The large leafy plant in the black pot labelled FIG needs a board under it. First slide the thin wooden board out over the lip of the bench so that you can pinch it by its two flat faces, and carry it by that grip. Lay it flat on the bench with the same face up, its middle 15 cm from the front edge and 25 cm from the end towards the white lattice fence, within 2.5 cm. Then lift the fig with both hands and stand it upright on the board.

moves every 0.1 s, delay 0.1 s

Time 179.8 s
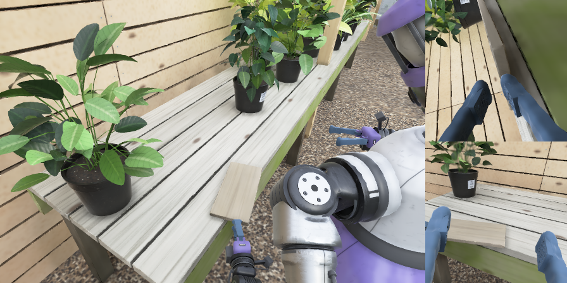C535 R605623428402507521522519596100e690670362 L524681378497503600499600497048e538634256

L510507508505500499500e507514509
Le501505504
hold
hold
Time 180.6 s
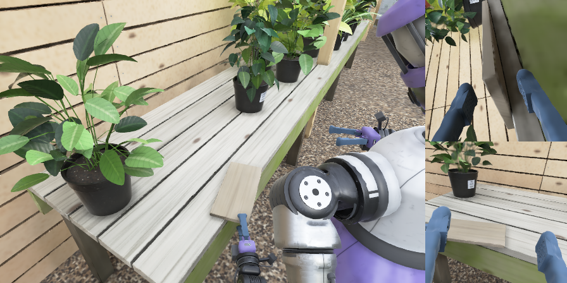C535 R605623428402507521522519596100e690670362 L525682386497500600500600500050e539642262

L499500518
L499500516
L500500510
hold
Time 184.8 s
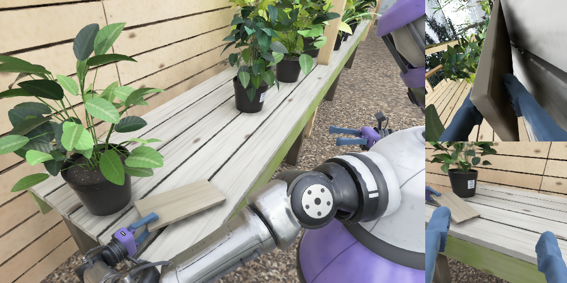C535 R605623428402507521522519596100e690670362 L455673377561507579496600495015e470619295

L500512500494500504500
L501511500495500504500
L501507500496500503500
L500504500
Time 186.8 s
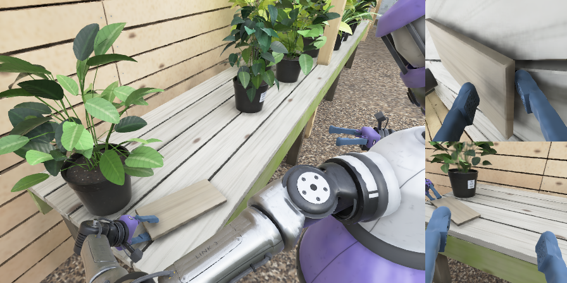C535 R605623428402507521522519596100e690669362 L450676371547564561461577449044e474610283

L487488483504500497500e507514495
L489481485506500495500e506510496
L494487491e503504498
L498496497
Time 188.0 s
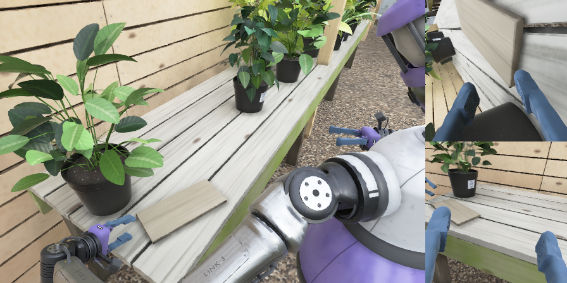C535 R605623428402507521522519596100e690670362 L435665366541542581484591461044e478618282

L477487505509485492500e501505501
L475487504509485492500e500499500
L474488503508485492500e498498501
L473489502508485493500e499499501
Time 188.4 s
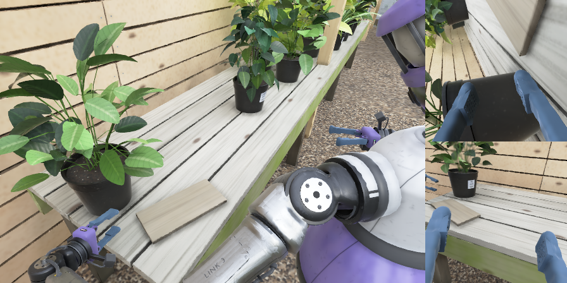C535 R605623428402507521522519596100e690670362 L423658368524525594506596473044e478619282

L472491500508485493500e499501502
L471491499508484493500e498502502
L470493499508484493500e499500502
L470494498507484493500e497500503
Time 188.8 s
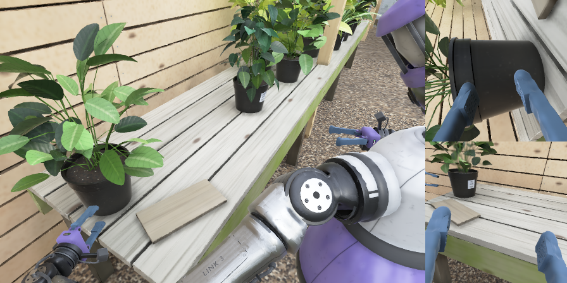C535 R605623428402507521522519596100e690670362 L410655368503512599521597488044e477619284

L469496497506484493500e499501503
L469498497506483493500e498501503
L469500497505483493500e498501503
L469503496504483492540e498501504
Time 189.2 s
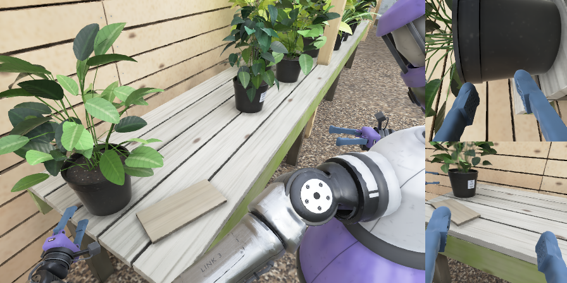C535 R605623428402507521522519596100e690670362 L396654366479505598533594503044e476619285

L470506495503483491540e498501504
L472508496502484491540e498501504
L473510497501484491540e497500505
L475512498500484491524e497500505
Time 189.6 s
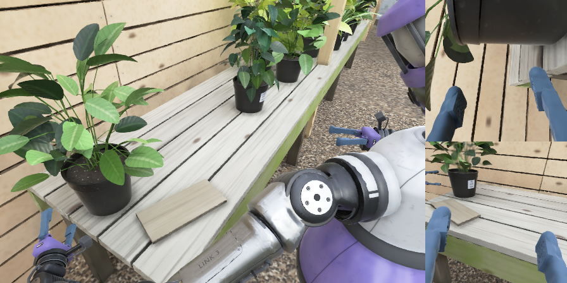C535 R605623428402507521522519596100e690670362 L383658365456506590544589515097e474620288

L477514498500484490500e497500505
L479515498500484489500e496501506
L481515499500485489500e497501506
L483514499500485488500e497502506
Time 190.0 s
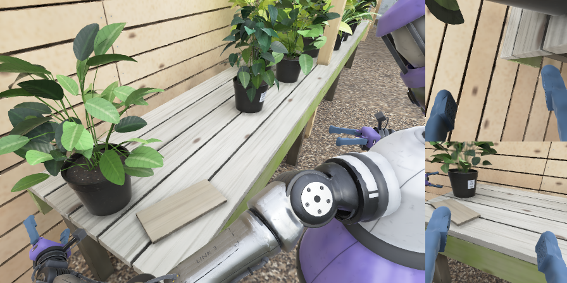C535 R605623428402507521522519596100e690670362 L374665364438515577553580527100e473620291

L484514499501486488500e498502507
L486513500502486488500e496501508
L488513500502486487500e496500508
L489511500503487487500e496500508
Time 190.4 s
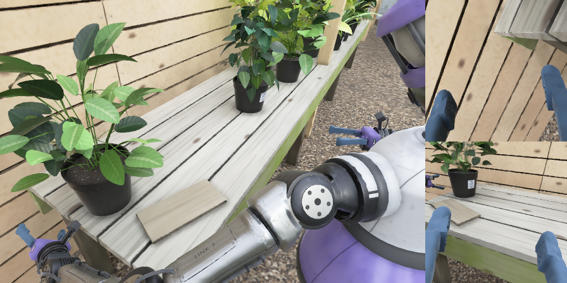C535 R605623428402507521522519596100e690670362 L368671364427526564560568541100e472620294

L490508500505488487500e497501508
L491508500506488487500e498504508
L492506501507488487500e499505508
L494506502508489487500
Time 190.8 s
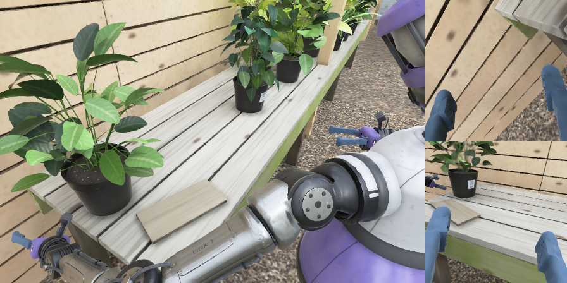C535 R605623428402507521522519596100e690670362 L365673364423534554563553556100e471622298

L495505503509490487500
L495503503510491488500e507521510
L495502504511491488500e508525514
L496503506511492488500e507523518
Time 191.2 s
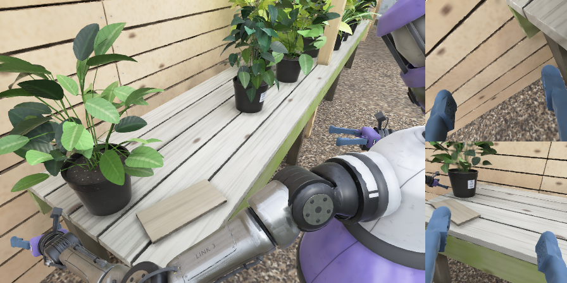C535 R605623428402507521522519596100e690670362 L363675366423541549562531572100e473630302

L497502513511495488500e502514521
L498500521512500489500e499508525
L500496531513505495500e500511531
L502494538513509502500
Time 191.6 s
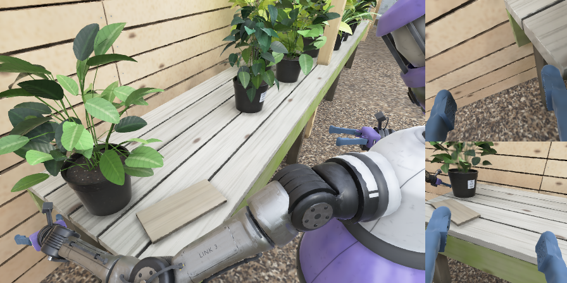C535 R605623428402507521522519596100e690670362 L362675375429543556565507576100e474636314

L504492540513510506500
L505491536513509508500
L504492528511506508500
L503494520507504506500
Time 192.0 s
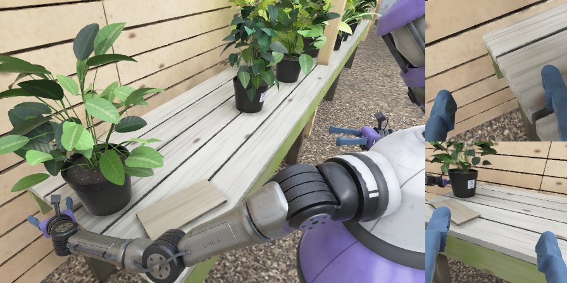C535 R605623428403507521522519596100e690670362 L364672391434523572574500568100e476640330

L502497510503502503500
hold
L500500500500500501500
hold
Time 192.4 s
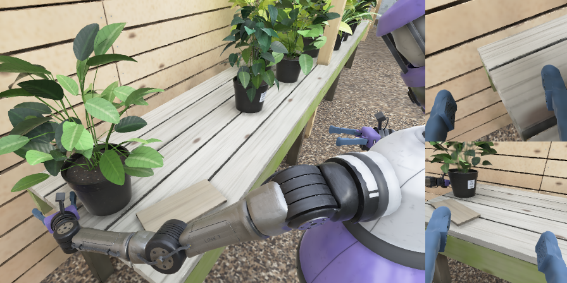C535 R605623428402507521522519596100e690670362 L365671394435519573575500566100e476640333

hold
hold
Le498499496
hold
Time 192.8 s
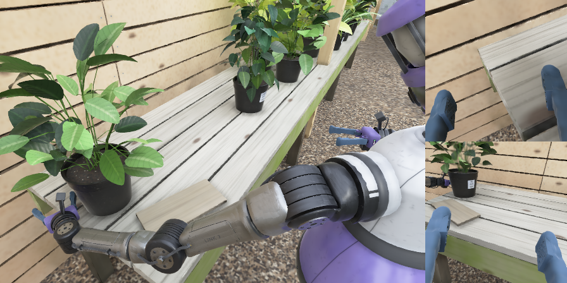C535 R605623428402507521522519596100e690670362 L365671394435519573575500566100e475639333

Le497497493
Le496496491
L504500501
L510501502500499500500
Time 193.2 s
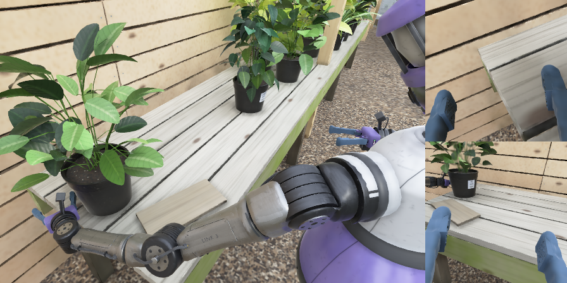C535 R605623428402507521522519596100e690670362 L366671394435519573575500567100e475639329

L516500505
L520500509499500499500
L526500516
L530498519499501499500
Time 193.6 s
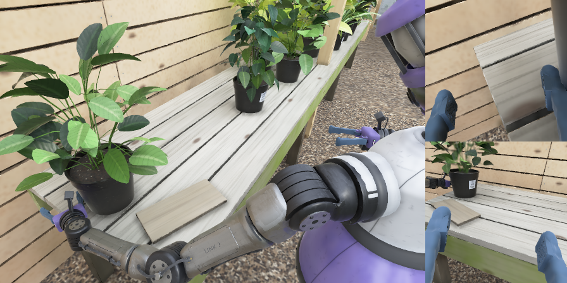C535 R605623427402507521522519596100e690670362 L373671396434521572574500568099e479644320

L531498520
L531497520499500499500
L531498521
L532498521499501498500
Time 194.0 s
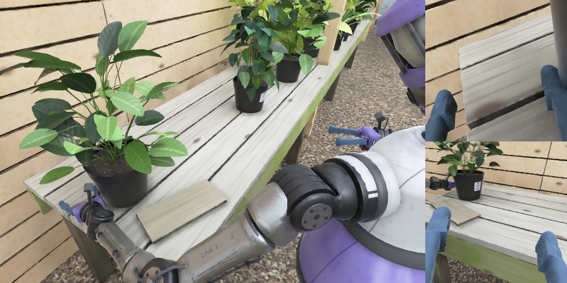C535 R605623427402507521522519596100e690670362 L385671404434523571573501568099e474635309

L531499519
L530499518499501499500
L531499519499501499500
L530498519
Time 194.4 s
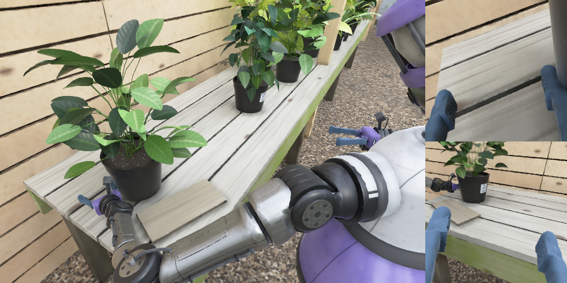C535 R605623427402507521522519596100e690670362 L399672412434525571574500568099e468624308

L530498519
L531497520
L531496520500501499500
L531495520
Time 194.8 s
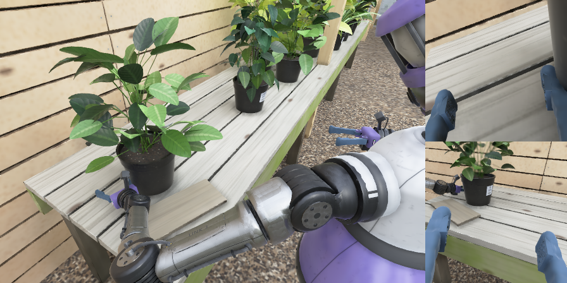C535 R605623428403507521522519596100e690670362 L410673418434526571573500568099e467623310

L530495520
L530496521
L531496521
L532495520
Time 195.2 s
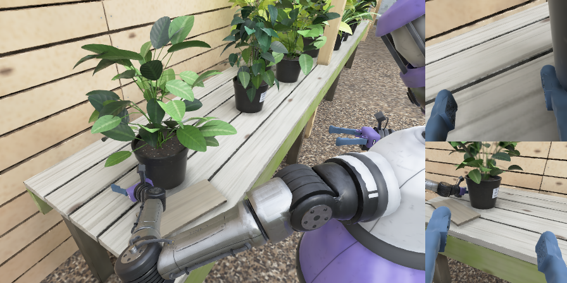C535 R605623428403507521522519596100e690670362 L421673425434527570573500568099e468627313

L532495520
L531495520
L531496520
L531496520
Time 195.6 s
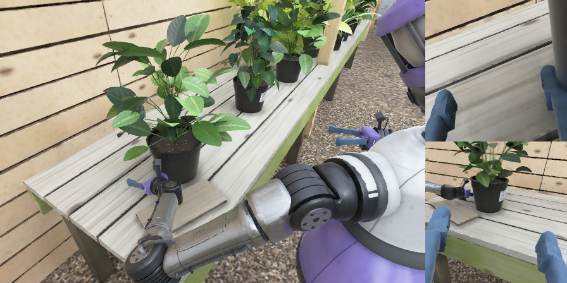C535 R605623427403507521522519596100e690670362 L435673433434527570573500568099e471633317

L531495520
L531495520
L531495521
L531496521
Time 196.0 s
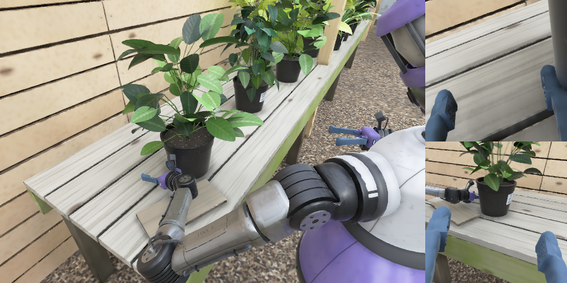C535 R605623427403507521522519596100e690670362 L447672441434527571573500568099e476640323

L529496519
L525496516
L518495512
L510496507
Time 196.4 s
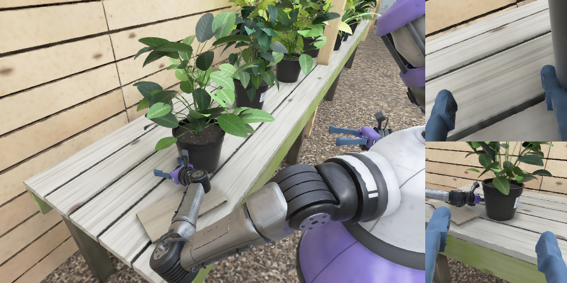C535 R605623428402507521522519596100e690670362 L455672446434527571573500568099e480645328

L505496504
hold
hold
hold
Re507498502
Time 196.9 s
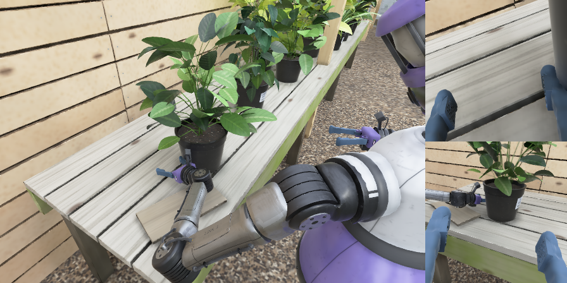C535 R605623428402507521522519596100e690670362 L456672446435527571574500568099e480646328

Re519494506
Re527490509
Re529487510
Re529486511
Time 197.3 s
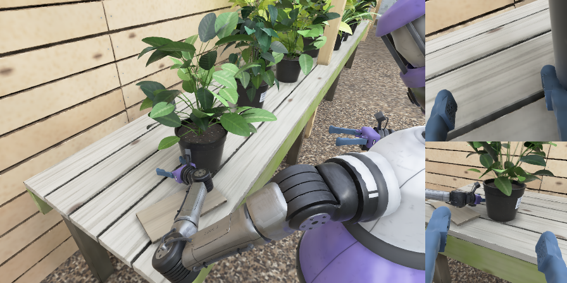C535 R605623428403507521522519596100e700666366 L456672446435527571574500568099e480646328

R496503500499501499460e524486513 L500496503500502502460
R486511500498502496460e507494513 L499494503499505504460
R474519500497503492460 L497492504499509506460
R464526500496505489460 L494491504498512508460
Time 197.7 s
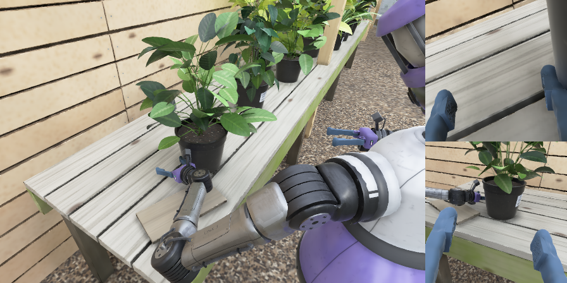C535 R599628428404514523526520594057e703663371 L456670447438524575578505562075e478644327

R458529503498505487473 L492491504496514509460
R458530508500504485500 L493492504496514510471
R460529513502503485500 L495492504498513511500e488482495
R461528518506501485500 L496492504498513511500e490484495
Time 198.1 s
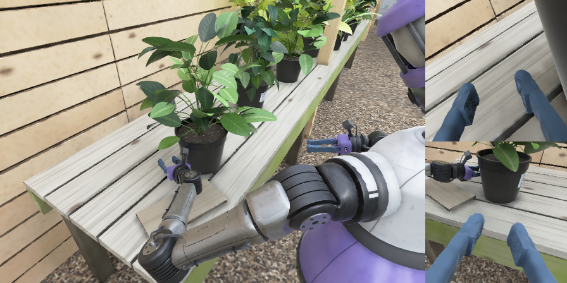C535 R580640431410533529536515592030e685668378 L453667448451520585587520545030e472636324

R464525522509499485500 L496491504499513511500
R469521525511497486500 L497493504499513511500
R473517527513495488500 L498493504499513511500
R477514527514494490500 L499493504500513511500
